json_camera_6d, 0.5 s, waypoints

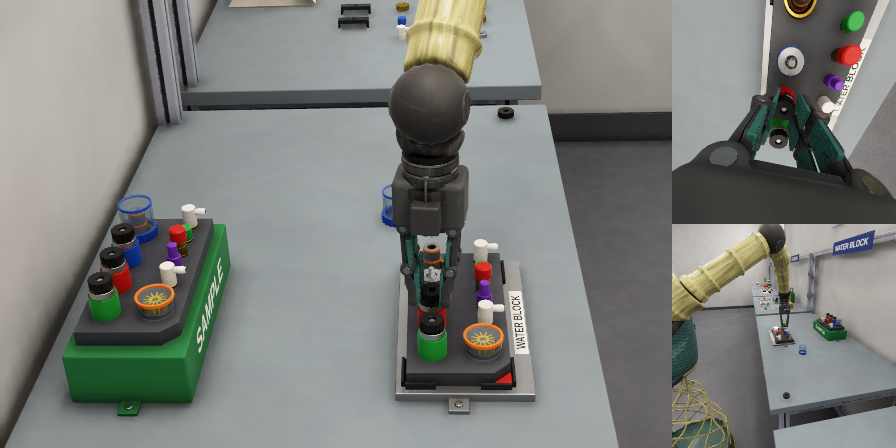R 113 69 1278, 5 86 51, 98 6 -21, 23. Camera 1684, -5 -85 -52
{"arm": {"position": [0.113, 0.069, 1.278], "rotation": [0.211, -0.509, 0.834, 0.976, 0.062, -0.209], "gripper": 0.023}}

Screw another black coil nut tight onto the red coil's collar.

{"arm": {"position": [0.113, 0.070, 1.281], "rotation": [0.968, -0.174, 0.178, 0.242, 0.488, -0.838], "gripper": 0.018}}
